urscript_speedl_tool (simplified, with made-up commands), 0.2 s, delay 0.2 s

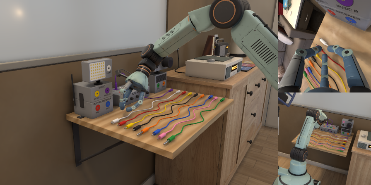R -57 297 841, -45 72 -53, 45 70 56, 19, tips 0 -17 147, 15 9 146, -15 9 146. Base. Camera 348, 0 28 96, 100 0 0

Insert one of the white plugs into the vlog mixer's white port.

speedl(in_tool([0.003, -0.010, 0.052, 0.00, 0.03, 0.00]), a=5)
rq_move(222)
set_thumb([0.000, 0.000, 0.000])
set_index([0.000, 0.000, 0.000])
set_middle([0.000, 0.000, 0.000])
set_base([0.000, 0.000, 0.00])
